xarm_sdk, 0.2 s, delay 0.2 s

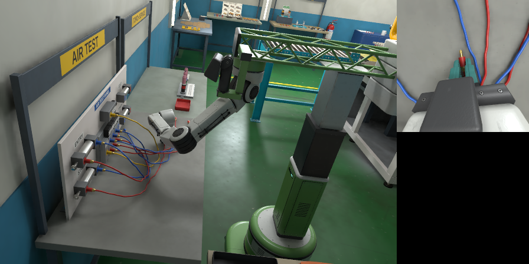R 694 -199 18, 6 -41 -91, -99 -13 0, 15. Base. Camera 545 1331 953, -2 -87 -49, -99 -4 12
arm.set_servo_cartesian([693.9, -199.2, 17.6, -179.9, -24.7, -82.7])
arm.set_gripper_position(132)
base.move(0.0, 0.0, 0.0)

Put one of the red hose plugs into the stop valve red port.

arm.set_servo_cartesian([694.0, -199.2, 25.2, -179.9, -24.8, -82.2])
arm.set_gripper_position(3)
base.move(0.2, 0.0, 0.0)
